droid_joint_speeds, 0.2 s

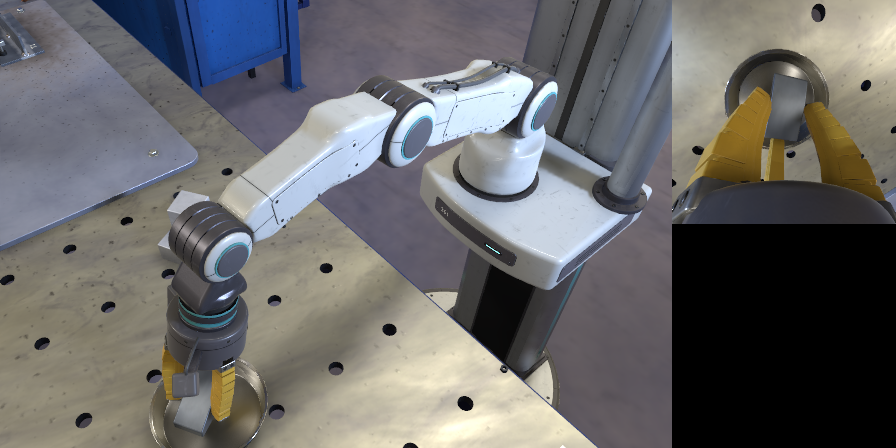R joints -6 63 36 68 125, 696 65 70, 22 2 -97, 85 -50 18, 46. Torso joints 578. Camera 791 440 747, -43 -53 -73, -78 63 0

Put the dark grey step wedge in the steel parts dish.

[-0.01, -0.03, 0.33, -0.30, 0.01, 0.69, 0.000]
